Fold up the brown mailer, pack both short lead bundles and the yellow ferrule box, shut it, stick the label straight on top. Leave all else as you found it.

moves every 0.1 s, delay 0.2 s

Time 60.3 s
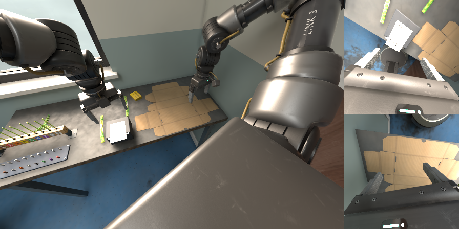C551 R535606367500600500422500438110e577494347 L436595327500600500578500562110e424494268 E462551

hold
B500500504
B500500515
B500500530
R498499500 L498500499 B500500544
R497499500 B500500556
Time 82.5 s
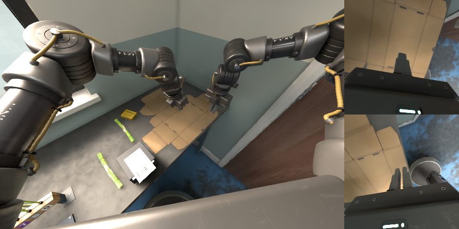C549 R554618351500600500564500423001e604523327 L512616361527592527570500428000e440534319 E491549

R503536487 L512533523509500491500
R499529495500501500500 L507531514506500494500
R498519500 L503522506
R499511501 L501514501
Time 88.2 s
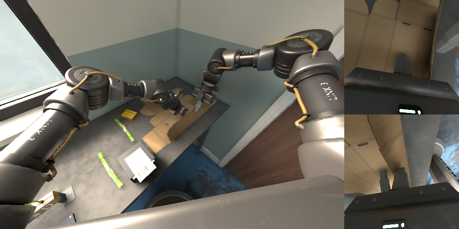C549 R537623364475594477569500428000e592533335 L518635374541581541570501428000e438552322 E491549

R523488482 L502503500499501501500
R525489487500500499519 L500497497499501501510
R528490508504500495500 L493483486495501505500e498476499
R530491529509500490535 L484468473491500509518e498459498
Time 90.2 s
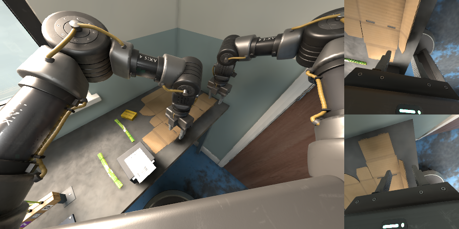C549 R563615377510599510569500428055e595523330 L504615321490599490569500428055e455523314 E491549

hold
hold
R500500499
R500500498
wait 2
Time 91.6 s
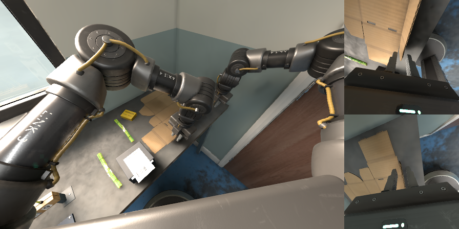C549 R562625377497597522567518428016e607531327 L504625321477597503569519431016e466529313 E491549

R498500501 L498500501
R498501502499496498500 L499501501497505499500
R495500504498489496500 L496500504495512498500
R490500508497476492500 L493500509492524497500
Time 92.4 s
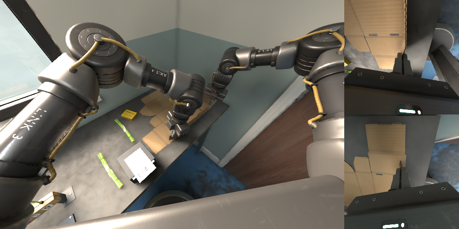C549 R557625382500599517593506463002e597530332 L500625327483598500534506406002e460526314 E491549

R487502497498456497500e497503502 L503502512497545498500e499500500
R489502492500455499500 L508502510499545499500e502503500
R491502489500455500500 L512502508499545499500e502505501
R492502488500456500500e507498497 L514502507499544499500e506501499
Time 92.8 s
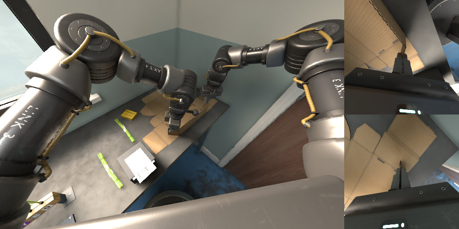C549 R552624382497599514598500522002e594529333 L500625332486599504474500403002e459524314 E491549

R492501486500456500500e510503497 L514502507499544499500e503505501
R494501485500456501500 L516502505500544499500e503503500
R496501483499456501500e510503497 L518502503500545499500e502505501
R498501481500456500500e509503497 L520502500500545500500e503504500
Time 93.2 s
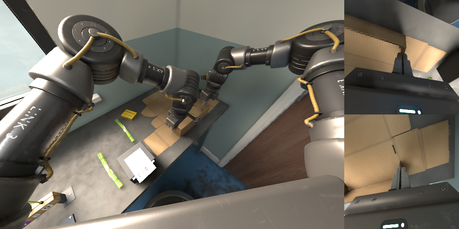C549 R548625377490599510568500573002e597529332 L505625335491599511424500434002e460525314 E491549

R500501480500456500500 L520502499499545500500
R502501480500456500500 L520502496499545500500
R504501480499457500500e507500497 L519502494499543499500e502503501
R506501482499464500500e507502498 L517502492500536499500e500504501
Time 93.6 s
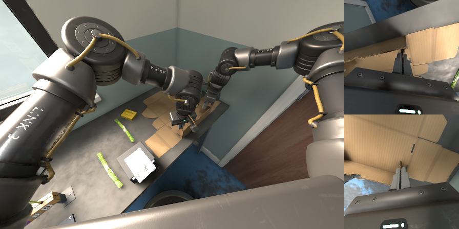C549 R547624369486599502514500599002e600529331 L512624336498599514401500490002e462524313 E491549

R507501486499473500500 L514502492500528500500e502502500
R507501490499485500500 L510502492499516500500
R508501492 L508502492
R507501494 L505502493
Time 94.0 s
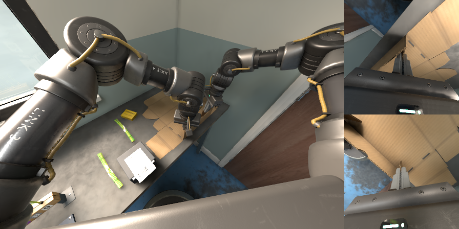C549 R549625363486599497476500597002e602529329 L518625333504599514404500528002e463525313 E491549

R506501496500503500500 L503502493499498500500
R505501501500518500500 L498502494499483500500
R506501507499536499500 L493502493499465500500
R508502512499547500500 L489502492499453500500
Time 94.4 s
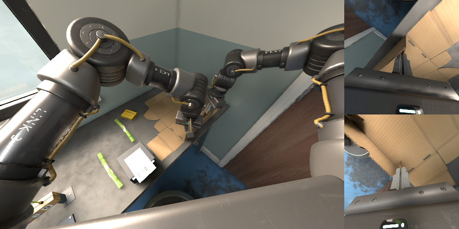C549 R551625362485599498482500598002e605529328 L519625331503599514402500521002e464526313 E491549

R509502513499550500500 L487502491499451500500
R510502512499548499500 L487502490499453500500e501504501
R511502512500545499500 L488502490499456500500e502502500
R509501510500536499500 L490502491499464500500
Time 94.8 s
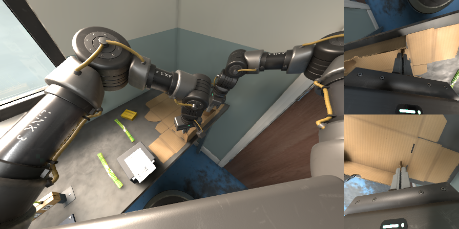C549 R553625366487599506546501589002e608533328 L514625329495599513410501457002e464529314 E491549

R508501507500528500518 L493502492499473500518
R505501504500516500500 L497502495499485500500
hold
R501501500
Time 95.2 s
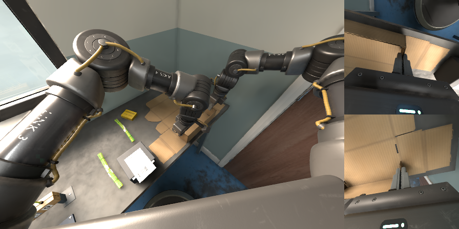C549 R556625369490599510576501565008e608534328 L511625326490599510432501426003e463530314 E491549

hold
L499499500
R499500501 L498499501
R493501509 L491500507
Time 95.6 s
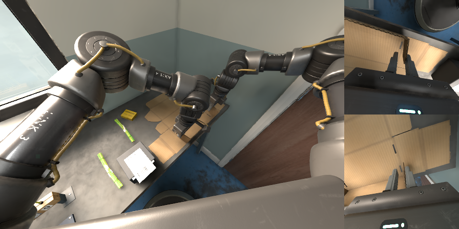C549 R556625369491599511577500564020e608534327 L511625326490599509433500426020e463530314 E491549

R487502520499500500494 L481503513500500500494
R485507535498498498500e462502518 L465508516498502499500
R488512546496496496488e450506521 L453512513497504497488
R493515551495494495500e439512522 L448515508495506495500
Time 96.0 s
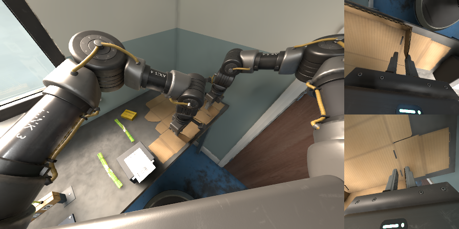C549 R552626377491599509576501565016e600535332 L504627330490599509432500427015e456531317 E491549

R498517551495493495494e429518520 L448516503494506494494
R502514544496494495500e429523515 L456514500495506495500
R503512536497495496500e431533510 L465512499496505496500
R501507523498497497500e447528504 L478507499
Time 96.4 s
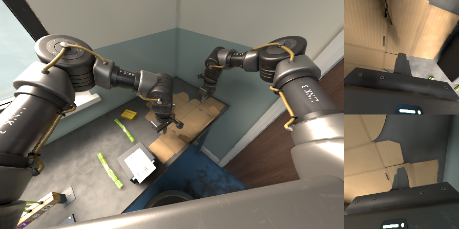C549 R552632396497600501571501571000e574541339 L484632332498600502426500432000e433534319 E491549

R500503511e471516501 L490503500499501499500
Re492504500
R502499500501500500500
L501500499
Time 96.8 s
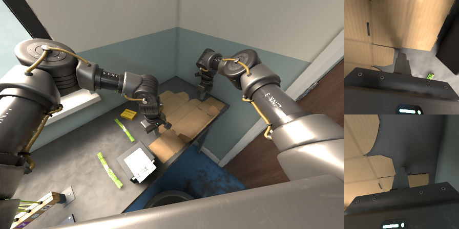C549 R552634402500600499569501573000e560549340 L478634332500600500425500434000e426535319 E491549

hold
hold
hold
hold
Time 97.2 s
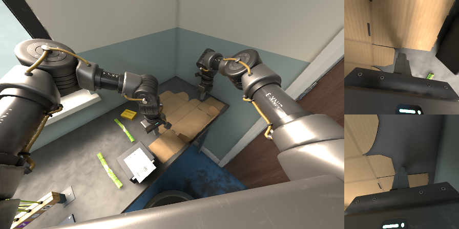C549 R552634402500600500568501573000e560548340 L478634332500600500425500434000e426535319 E491549

hold
R500501499 L500501500
R498506498 L501506501
R497511496 L503511503500501500500
R496510495 L505510504
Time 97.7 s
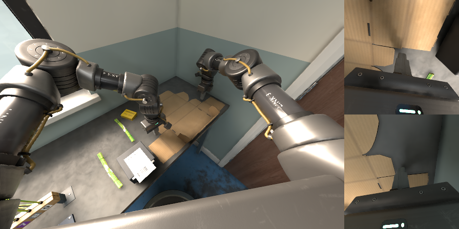C549 R552634402500600500568500573000e561548340 L478634332500600500425500434000e426536319 E491549

R496504495 L505504505
R495500495 L505501505500500500500
R497500496 L505501505
R498499498502500502500 L503499503502500502500
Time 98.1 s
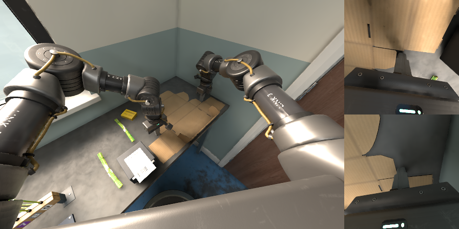C549 R550637400500600500568500573000e562549341 L480637334500600500424500435000e429538320 E491549

R498496498504501504500 L503496503505500504500
R497493498506501506500 L504494503507499505500
R497492497506501507500 L505491503508499505500
R495491496506500508500 L504490503508499505500
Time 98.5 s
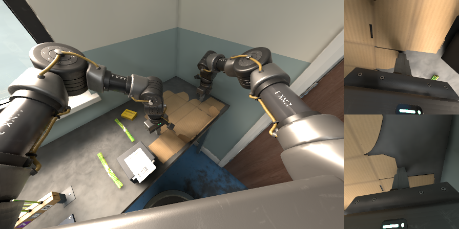C549 R550636400497600504569499572000e572545340 L480636334495600503424498435000e433536320 E491549

R493489495505500507500e533495494 L505489504507499504500
R491489494503501505500e521497496 L507488506505499502500
R490489492500501503500 L509487507503499500500
R489491491499501502500 L510489508502498499500
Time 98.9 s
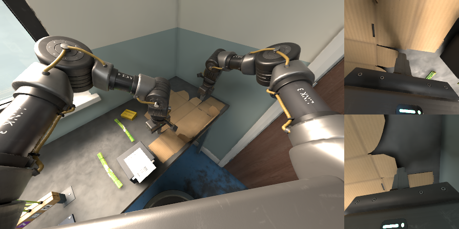C549 R549632399490599513571498571000e584543338 L481633335488599511426498433000e439532319 E491549

R488493490498501502500 L511491509
R487496489 L513493511
R486498487 L515494513
R484501485 L518497516
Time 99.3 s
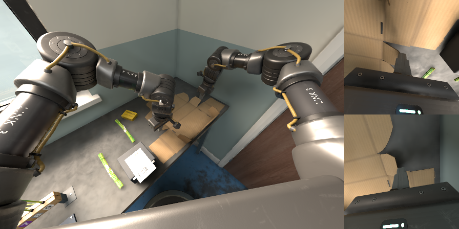C549 R547628397489598514573498569000e586541338 L484629337486598512428498431000e442531319 E491549

R484501487 L517499517500500499500
R484498487 L516499516
R485498486 L515499514
R485501486 L514503514
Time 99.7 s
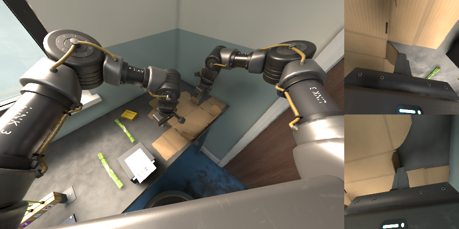C549 R541628391488598513572500569000e586540337 L489627342487598512428499431000e448531318 E491549

R486506487 L514507513
R487511488 L513511512
R489513490 L511513510
R492515492 L508515508
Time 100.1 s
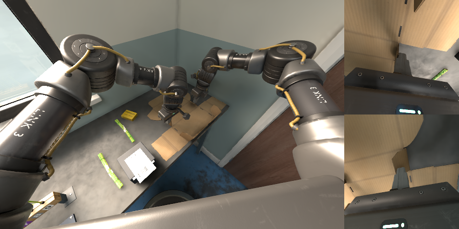C549 R535629386488598513572500569000e585542337 L495629348488599512427499431000e455534318 E491549

R494515494 L505516506
R496513496 L503514504
R498509498 L502510502
R499505499
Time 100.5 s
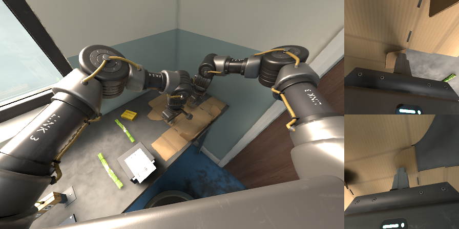C549 R532635383488598513572500569000e584545338 L498635351488599512427499431000e459539317 E491549

R500502499 L499501499
R502495501 L497493498
R505486504 L495484495
R509478508 L491477492
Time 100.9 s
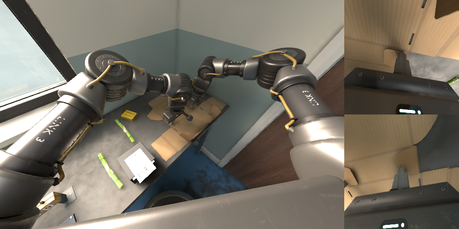C549 R532636383488598513572500569000e584545338 L498636351488598512427500431000e458540317 E491549

R512475511 L488474488e482476499
R515476515 L484477485e478477499
R517479517499500499520 L482479484499500499520e475478499
R511485514496500496500 L485484490496500496500e472487501
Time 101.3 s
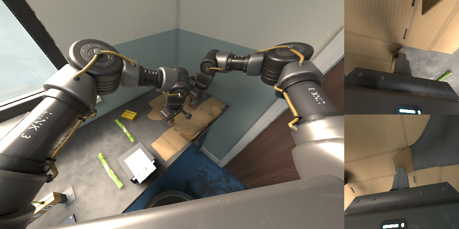C549 R535627386488598512572500569000e586539337 L495627348488598512427500431000e452530317 E491549

R502491508492500492540 L491490498492500492540
R493495503491500490500 L497496506490500491500
R489498499491500491500 L500499510490500492500
R493499498494500494500 L503500507494500494500
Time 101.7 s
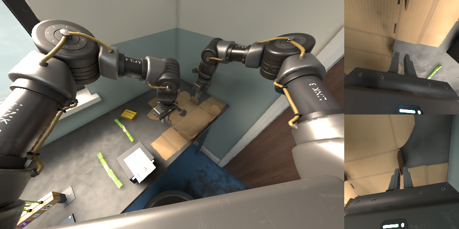C549 R539621391494600505572501569024e573536339 L490620345495600506427500431029e441527318 E491549

R498500498
R501500499
hold
hold
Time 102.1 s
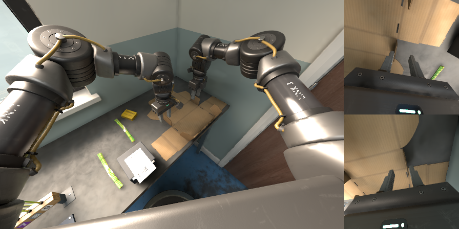C549 R536620390501600498572500569040e565536339 L490621347502600499427500431040e440529318 E491549

hold
R507502505499500499500 L506501507498500499500
R513505508497501497496 L511502513497500498500
R511514507495501496500 L510508513495500496500
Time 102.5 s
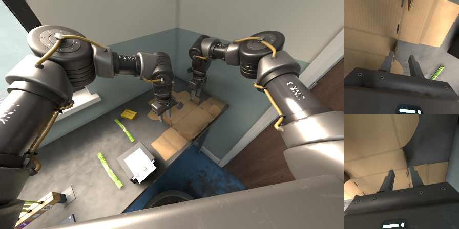C549 R537620391501600498572500569040e564537339 L491621347502600499427500431040e441529318 E491549

R504523502494500494484e457522498 L503515507494500495496
R500527499494500494500 L498518503494500494500
R499525497495500494486 L498516501495500494500
R500519497 L499509500497500496500
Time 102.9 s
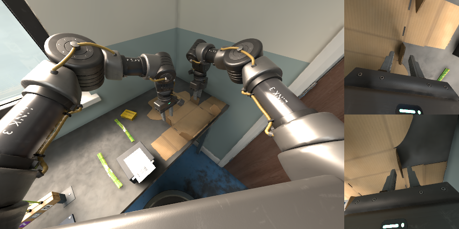C549 R540627392507599491573501569024e548545339 L493625351507599491427499431038e443535319 E491549

R501512498
R502506499 L501500500
L501500499
hold
